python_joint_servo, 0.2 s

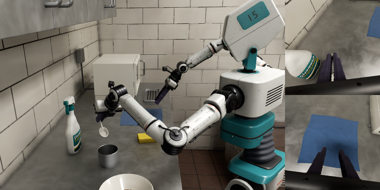R joints 132 -9 -142 81 -29 23 3, 567 120 105, 39 42 -82, 73 -68 0, 39. L joints -5 73 32 94 -100 72 -20, 511 574 138, 71 -5 -70, -20 -97 -13, 6. Torso joints 346. Camera -491 1180 650, 71 -63 -32, -67 -75 -1
right.servo_j([2.307, -0.165, -2.472, 1.414, -0.498, 0.396, 0.059])
right.gripper.move(0.039)
left.servo_j([-0.083, 1.269, 0.561, 1.639, -1.741, 1.255, -0.349])
left.gripper.move(0.006)
torso.move(0.346)

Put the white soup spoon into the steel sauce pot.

right.servo_j([2.309, -0.165, -2.472, 1.414, -0.498, 0.396, 0.059])
left.servo_j([-0.130, 1.151, 0.733, 1.676, -1.770, 1.320, -0.419])
left.gripper.move(0.000)
